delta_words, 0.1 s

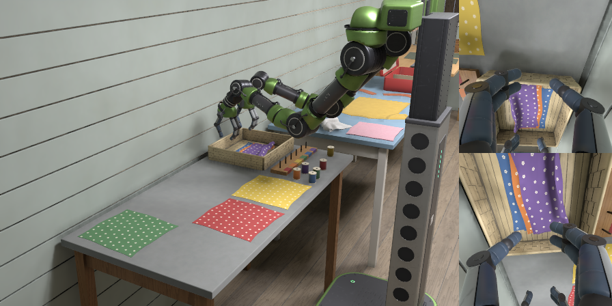R 72 736 2366, 0 100 -1, 86 0 -51, 43, tips 0 -30 146, 12 30 147, -12 29 146. L -16 735 2220, -1 100 0, -86 0 51, 43, tips 0 31 146, 12 -30 146, -12 -30 146. Base. Camera 897, 0 35 94, 100 1 0

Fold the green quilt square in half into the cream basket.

R near 1 tipaway 0 close 1t500500499i500500500m500500500 L left 1 near 1 tipaway 0 open 1t500500500i500500500m500500501 B500549500
